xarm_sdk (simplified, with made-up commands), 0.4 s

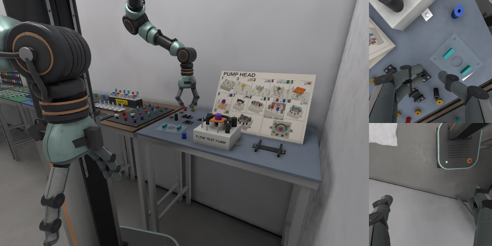R 182 -289 138, 0 0 -100, 0 100 0, 126, tips 0 -75 146, 12 74 147, -12 74 147. L 205 396 115, 0 0 -100, -85 -52 0, 25, tips 0 22 145, 12 -20 147, -12 -21 147. Base. Camera 411 -512 374, -22 91 -35, 97 23 -2
right.set_servo_cartesian([181.7, -289.2, 137.6, -180.0, -0.1, 180.0])
right.set_gripper_position(850)
right.move_thumb(0.0, -74.9, 145.6)
right.move_index(11.5, 73.6, 146.7)
right.move_middle(-11.5, 73.6, 146.7)
left.set_servo_cartesian([204.7, 396.2, 115.3, 179.9, 0.1, -58.3])
left.set_gripper_position(169)
left.move_thumb(0.0, 21.6, 145.4)
left.move_index(11.5, -20.5, 146.5)
left.move_middle(-11.5, -20.5, 146.7)
base.move(0.0, 0.0, 0.0)

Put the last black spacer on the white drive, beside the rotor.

right.set_servo_cartesian([181.9, -289.5, 137.6, -179.9, 0.0, 180.0])
left.set_servo_cartesian([197.2, 403.9, 112.1, 180.0, 0.0, -58.4])
left.set_gripper_position(167)
left.move_thumb(0.0, 21.1, 145.3)
left.move_index(11.5, -20.0, 146.5)
left.move_middle(-11.5, -20.0, 146.7)
base.move(-1.3, 0.4, 0.0)
